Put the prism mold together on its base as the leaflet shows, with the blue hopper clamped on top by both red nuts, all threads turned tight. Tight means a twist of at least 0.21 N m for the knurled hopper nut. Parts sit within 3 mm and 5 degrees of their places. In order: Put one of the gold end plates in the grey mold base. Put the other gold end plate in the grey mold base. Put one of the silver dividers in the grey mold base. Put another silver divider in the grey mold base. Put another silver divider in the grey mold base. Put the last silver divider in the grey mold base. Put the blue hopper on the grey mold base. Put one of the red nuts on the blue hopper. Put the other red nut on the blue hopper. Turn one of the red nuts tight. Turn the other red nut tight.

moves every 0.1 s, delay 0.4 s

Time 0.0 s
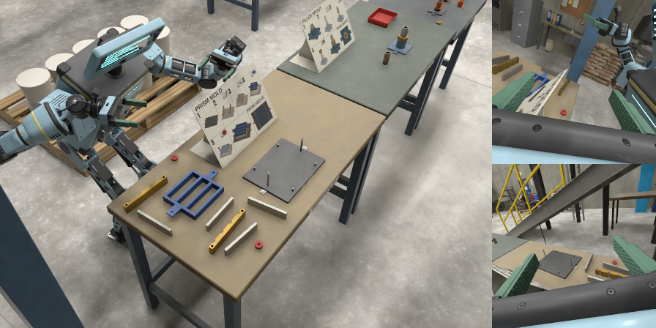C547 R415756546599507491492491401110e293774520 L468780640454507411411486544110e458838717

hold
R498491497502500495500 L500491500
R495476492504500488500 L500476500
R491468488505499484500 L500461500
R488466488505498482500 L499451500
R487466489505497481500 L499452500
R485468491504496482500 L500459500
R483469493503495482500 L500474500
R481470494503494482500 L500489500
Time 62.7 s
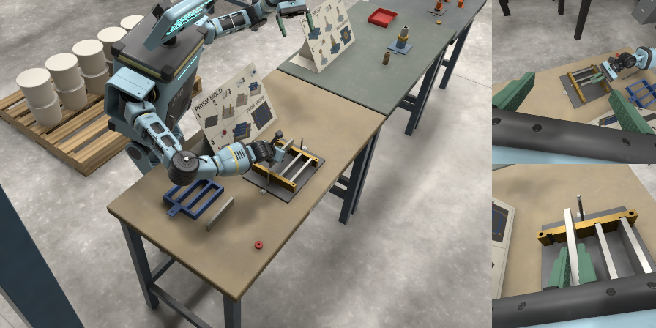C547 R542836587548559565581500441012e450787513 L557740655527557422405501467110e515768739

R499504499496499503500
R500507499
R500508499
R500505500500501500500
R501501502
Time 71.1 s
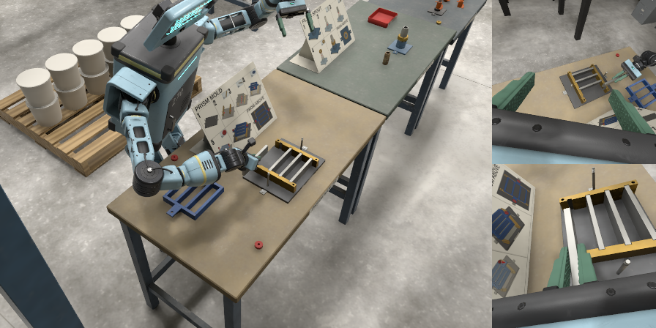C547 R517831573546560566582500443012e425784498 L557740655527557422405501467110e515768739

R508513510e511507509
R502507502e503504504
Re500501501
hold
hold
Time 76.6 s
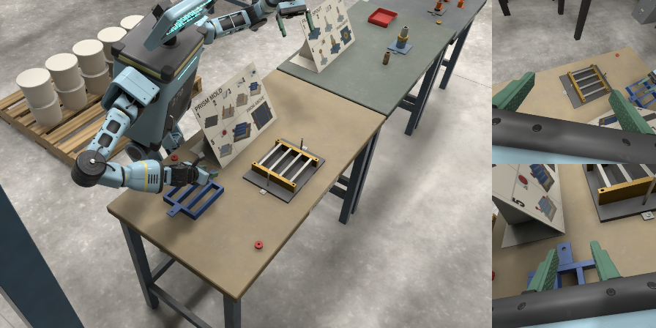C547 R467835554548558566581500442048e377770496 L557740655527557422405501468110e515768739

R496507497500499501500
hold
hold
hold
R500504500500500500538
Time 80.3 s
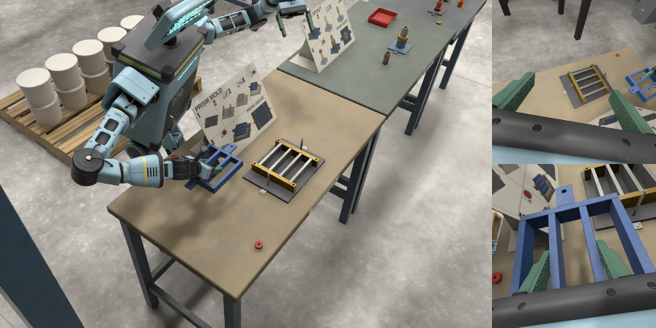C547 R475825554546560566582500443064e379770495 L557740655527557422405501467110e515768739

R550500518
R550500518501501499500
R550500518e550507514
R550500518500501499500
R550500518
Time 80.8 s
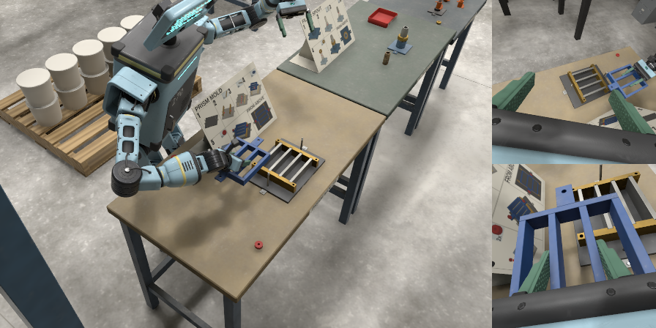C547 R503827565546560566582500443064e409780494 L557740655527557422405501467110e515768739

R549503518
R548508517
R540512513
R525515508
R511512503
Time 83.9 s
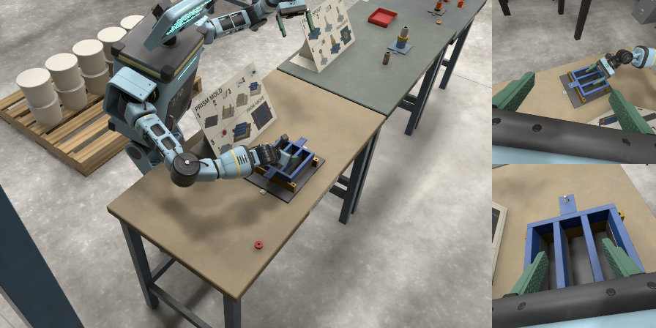C547 R547836581548560564580499440080e450791514 L557740655527557422405501467110e515768739

R483507444489507511500
R482508445490507511500
R482507445490507512500e492486494
R482508444490507512500e495487496
R482506444490507512500
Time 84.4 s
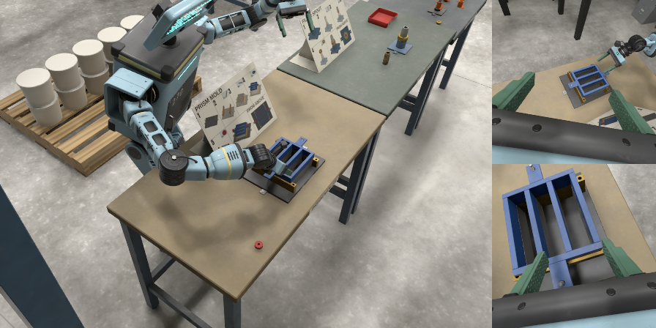C547 R539832554543578545573499431080e442778505 L557740655527557422405501467110e515768739

R481507445491507512500
R481507445491507513500
R481507445491507513500
R482508446492506513500
R482512447492506513500
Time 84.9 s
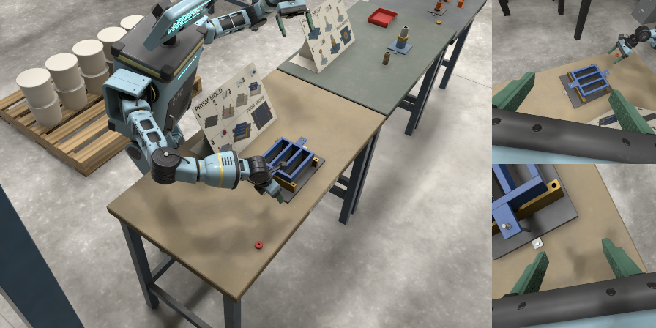C547 R530837523529593523563500422080e438772502 L557740655527557422405501467110e515768739

R484516454493506511500
R488521467495504508500
R493519481496502505500
R498509493498501502500
R500502499
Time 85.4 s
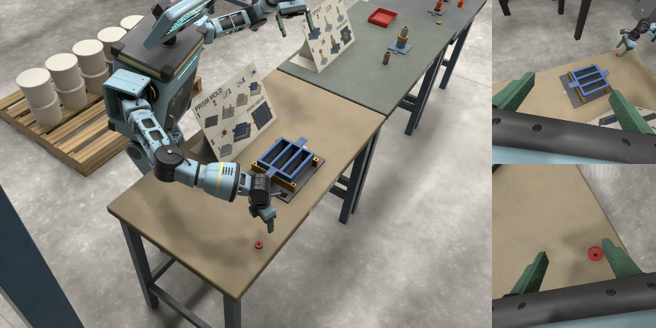C547 R520841492507600505552501415080e441771504 L557740655527557422405501467110e515768739

hold
hold
hold
R500513499499500500476
R500525499
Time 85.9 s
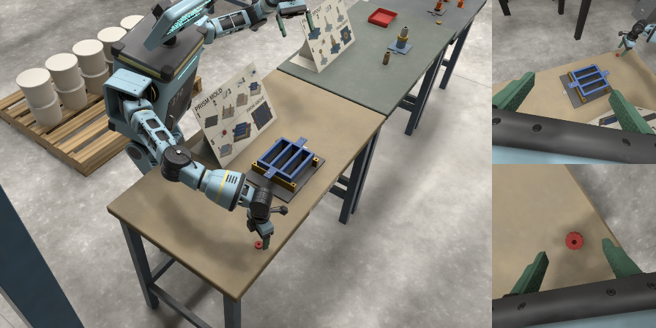C547 R517848482499600500548500413080e446775507 L557740655527557422405501467110e515768739

R499527499
R500521499
R500512500
hold
R500500500
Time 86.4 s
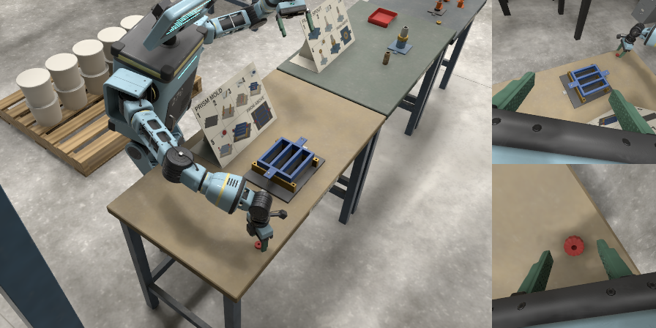C547 R517856482499600499549500413059e447778508 L557740655527557422405501467110e515768739

hold
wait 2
R500500500500500500464 L500500500500500500460
L500500500500500500460
L500500500500500500460
L500500500500500500467
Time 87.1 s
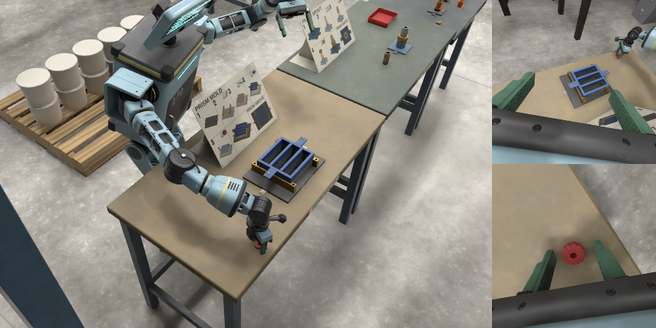C547 R516860482499600499549500413056e448781509 L557740655527557422405501467110e515768739

hold
hold
R500495500 L497501496502500500500
R500486500 L492504488504500501500
R500473500 L484507475508500503500
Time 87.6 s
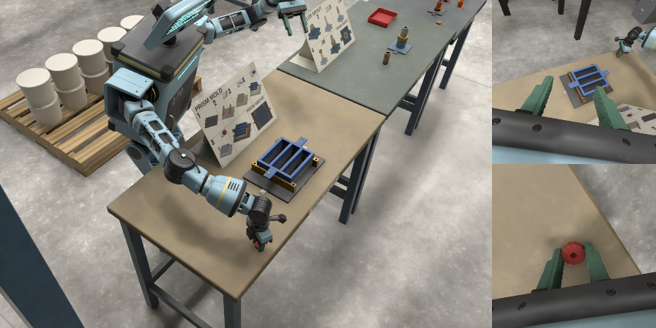C547 R516860482499600499549500413031e448781509 L557740655527557422405501467056e515768739

R500460500 L476511463512500504500
R500452500e492472491 L472513457515500504500
R499451500 L471514456516500505500
R499451501 L471513457515500505500
R499451501 L471512457515500505500
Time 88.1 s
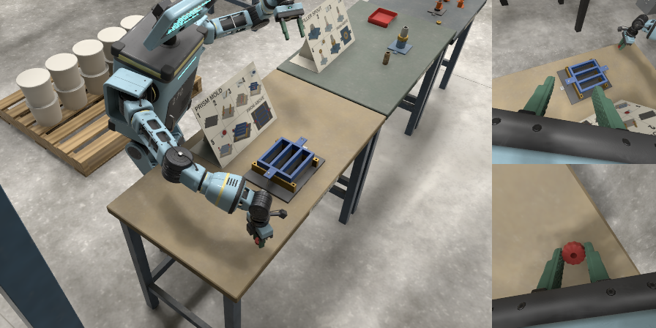C547 R517851482499600499549499413031e446778508 L552743648525564428405501468056e518766735

R500457501 L471513457515500505500e505471454
R500468500501500500500 L471513456515500504500e500465457
R500481500 L471512457515500504500e496464454
R499494500 L471513457515499505500e492467451
L471511457515499505500e487470447
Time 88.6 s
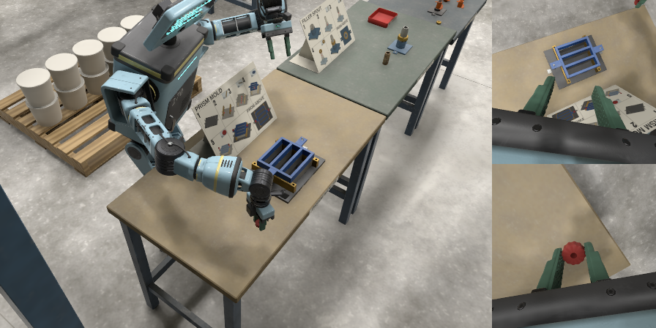C547 R516824482499600498548499413031e442764504 L537750623517585450405501468056e527756711

L471511458515500505500e482472445
R500501500 L471512458515500505500e476473444
L471511457514500504500e471479442
L474508463512500504500e471487448
L480508473509500503500e475492459
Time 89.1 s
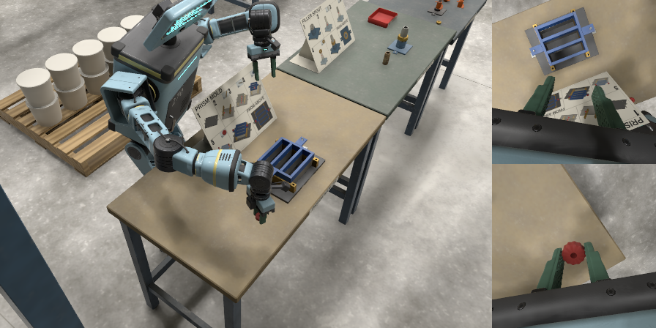C547 R516817482499600499548500412031e442760504 L521757599509597477405501467056e524738684

L489505484506500502500e482495476
hold
hold
hold
hold
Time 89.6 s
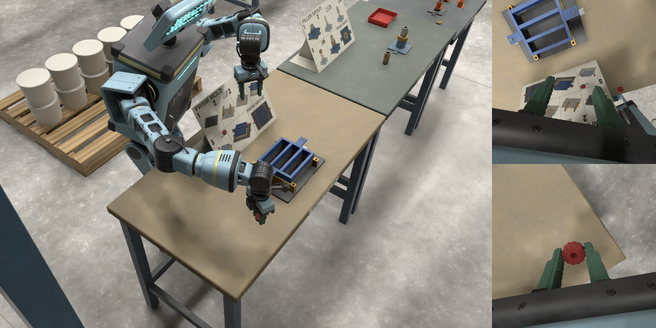C547 R516817482499600499548500412031e442760504 L508762580501600500405501468056e510728655

hold
B499500500
B494499500
B485497499
B474495499
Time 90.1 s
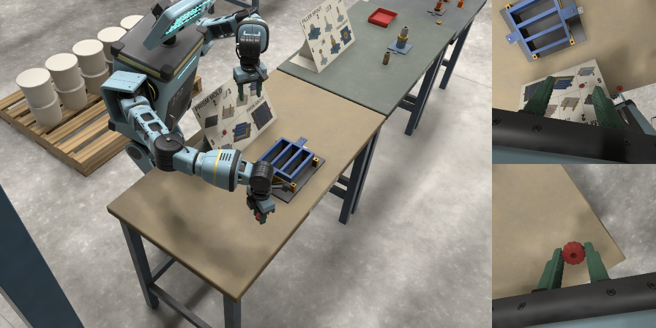C547 R516817482499600499548500413031e442760504 L508762579501600501405501468056e508727653

B463493499
B454492499
L497499500 B447490499
B441489499
B437489499
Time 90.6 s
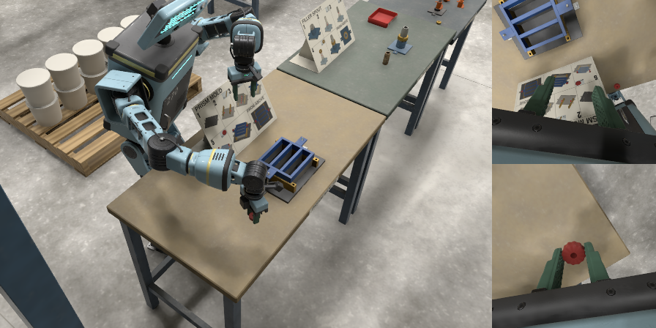C547 R509818483499600499548500412031e436760505 L501762580500600500405500468056e502727654

B436488499
B436488499
B438488498
B443489498
B448490499
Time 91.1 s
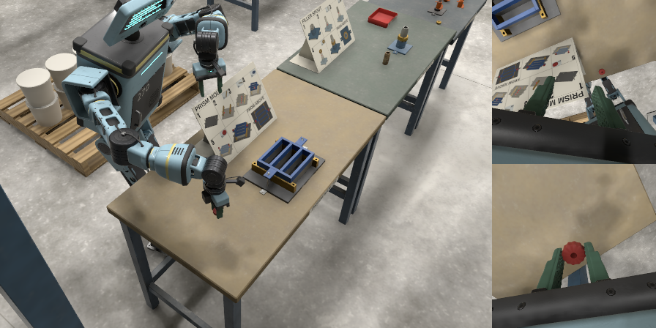C547 R476818489499600499548500412031e405760511 L468762586500600501405501468056e472727659

B455492499
B464494499
B474495500
B485497500
L503501499500500500500
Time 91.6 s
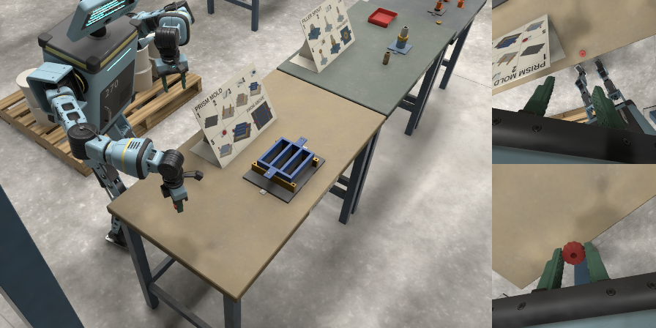C547 R443817495499600499547500412031e372760517 L435762591501600500405501469056e439727665

hold
L503501500
hold
hold
hold
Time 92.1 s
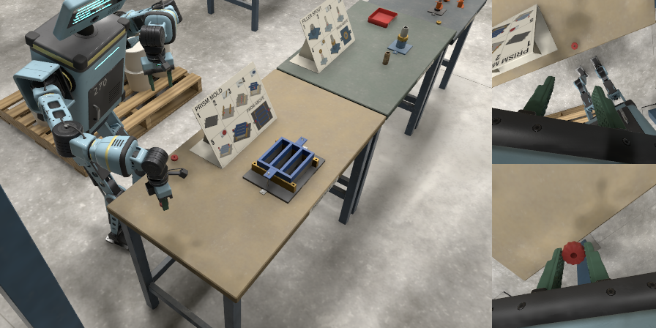C547 R433817497499600499547500412031e359760519 L425762593501600500405501469056e426727667

hold
hold
L500511500
L500523500
L501538500
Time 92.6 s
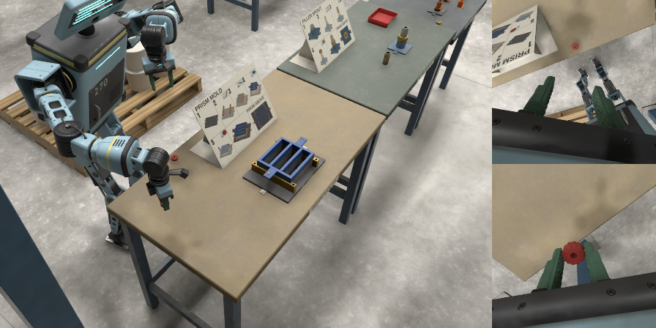C547 R433817497499600499547500412031e359760519 L426762593501600500405501469056e427727667

L501549500
L502555500
L501555500
L500555500
L501555500
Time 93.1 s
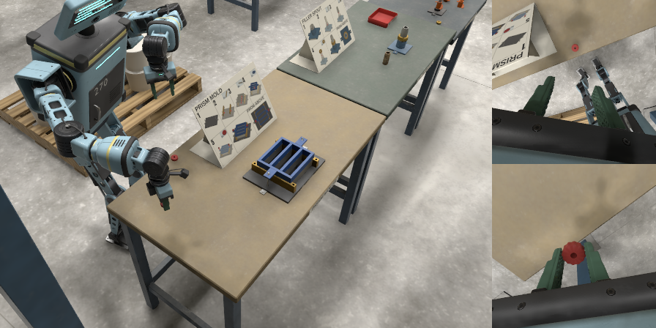C547 R433817497499600499547500412031e359760519 L426772593501600500405501469056e430732668

L501555500499501500500
L501555500
L501555500
L500555499
L501554499
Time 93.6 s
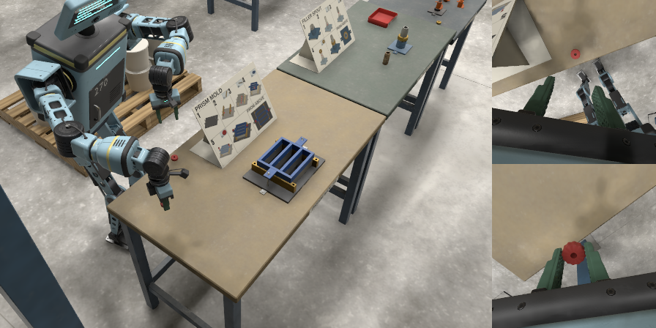C547 R433817497499600499547500412031e359760519 L427805593501600501405501469056e436747669

L501552500
L501542500
L500529500
L500514500
hold
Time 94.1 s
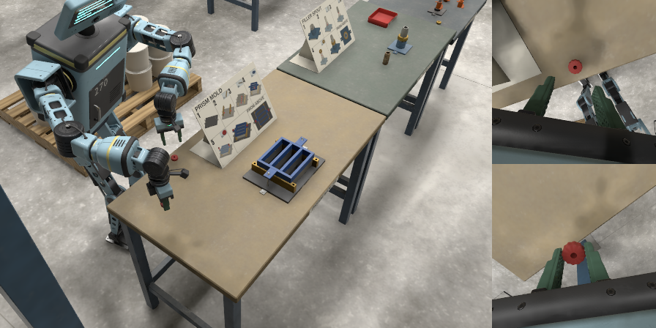C547 R433817497499600499547500412031e359760519 L427836593501600500405501469056e437763667

hold
R500500500
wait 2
L501500500
hold
L500500500500500501500
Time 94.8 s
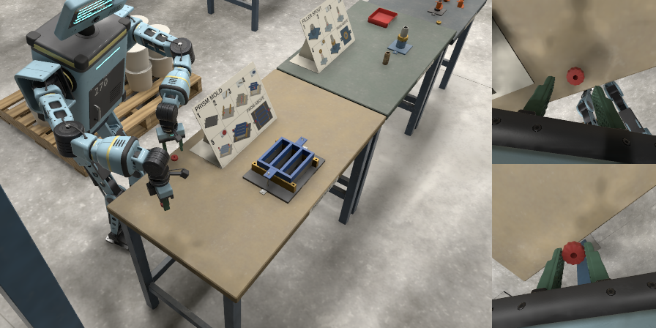C547 R433817497499600499547500412031e359760519 L427847593501600500405501469056e437771666

hold
hold
L499513500
L498526500
L498528500e495513495
L500522500
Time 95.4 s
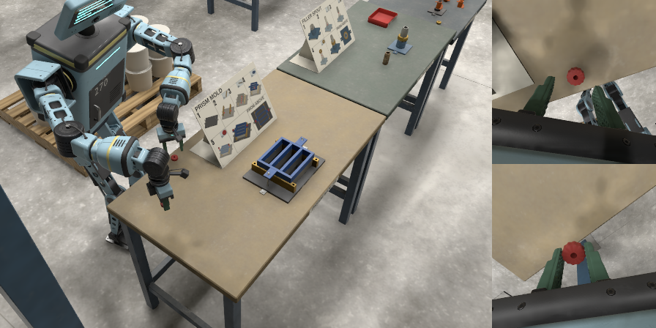C547 R433817497499600499547500412031e359760519 L428847593500600500405500469056e437771666

L500512500
hold
hold
L500500500500500500464
hold
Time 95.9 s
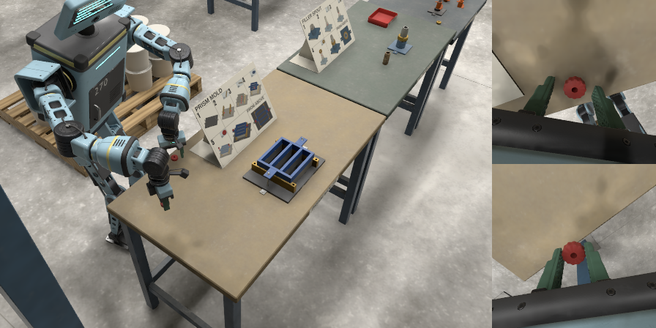C547 R433817496499600499547500412031e359759520 L427858593500600500405500469056e435776665

hold
hold
hold
hold
L500498500
L500490500
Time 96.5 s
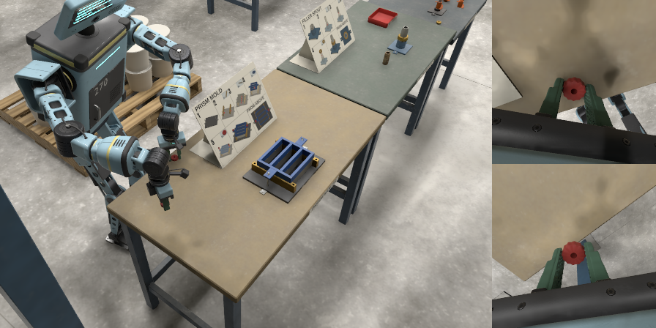C547 R433817497499600499547500412031e359759520 L427858593500600500405500469031e435777665

L500479500
L500464500
L500454501
L500449500
L500448500
L500448500
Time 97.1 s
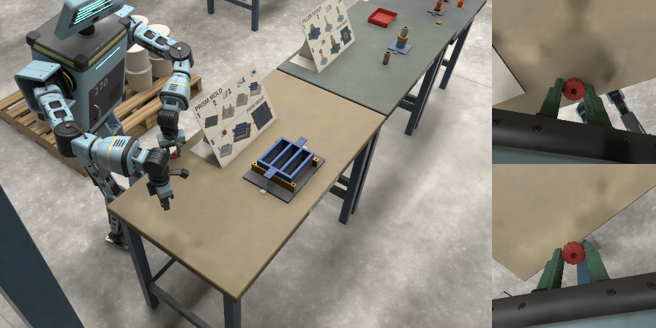C547 R433817497499600499547500412031e359759520 L427854593500600500405500469031e436774665

L500449500
L500449500
L500450500
L500460500
L500473500
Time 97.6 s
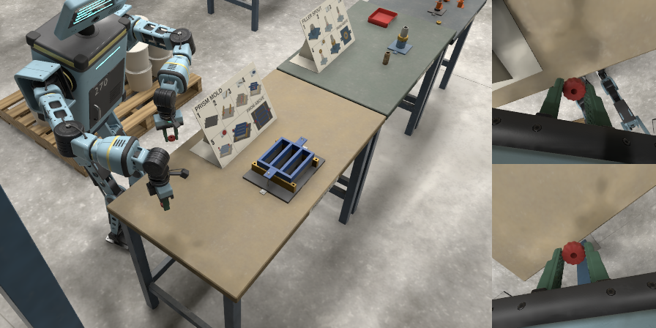C547 R433817497499600499547500412031e359759520 L427826593500600500405500470031e438759668

L500487500
hold
hold
hold
hold
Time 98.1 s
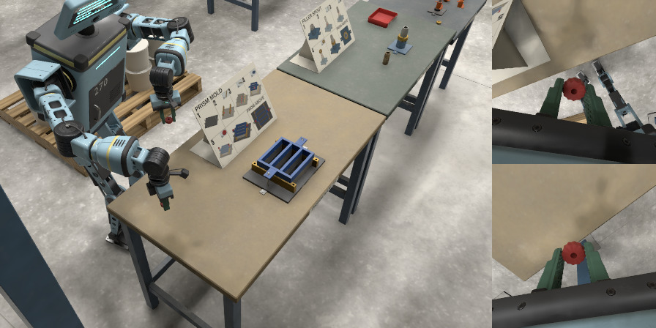C547 R433817497499600499547500412031e359759520 L427803593500600500405500470031e436748669

hold
L499501499
hold
L500500500
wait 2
B503501499
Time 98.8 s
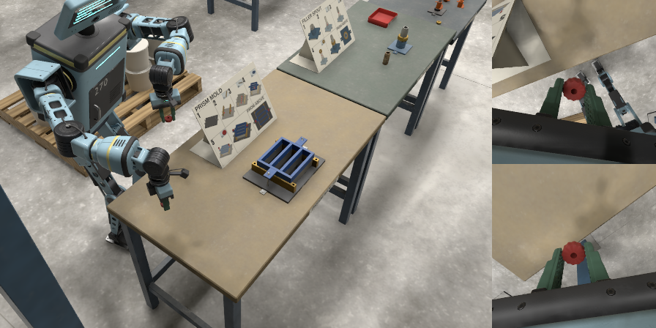C547 R433817497499600499547500412031e359759520 L427802593500600500405500470031e436747669

B509504496
B519508491
B529513486
B538517482
B546519479
B553522476
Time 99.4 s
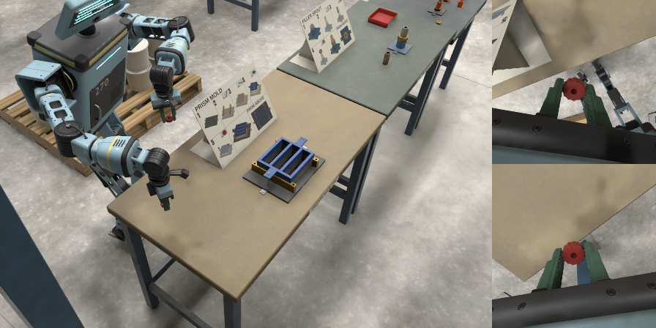C547 R434817496500600499547500411031e360759519 L428802592501600500404500470031e438747669

B557524474
B559525473
B561525472
B561525472
B558524473
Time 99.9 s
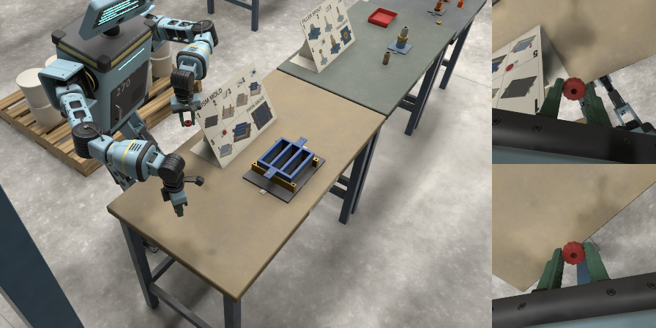C547 R448817488499600499539500408031e375759518 L450802585500600500402500478031e463747661

B554522475
B549520477
L498500500500500499500 B542518480
B534515484
L498499501 B525511489
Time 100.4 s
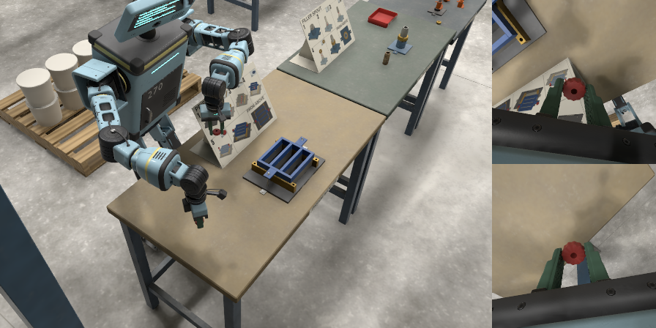C547 R467818477499600499530500404031e396759514 L479802573500600500401500488031e499747647

B515506493
hold
hold
hold
hold
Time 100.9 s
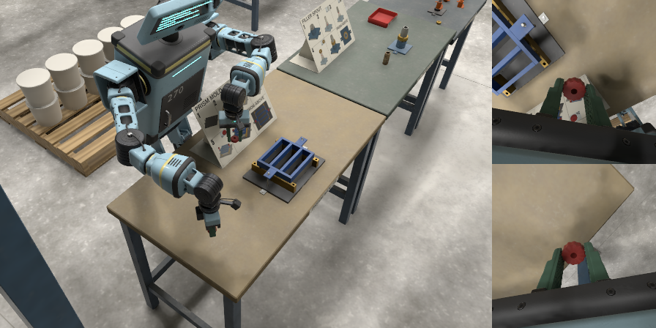C547 R477818469499600500524500403031e410759510 L495802564500600500400500494031e521747636

hold
hold
hold
hold
hold
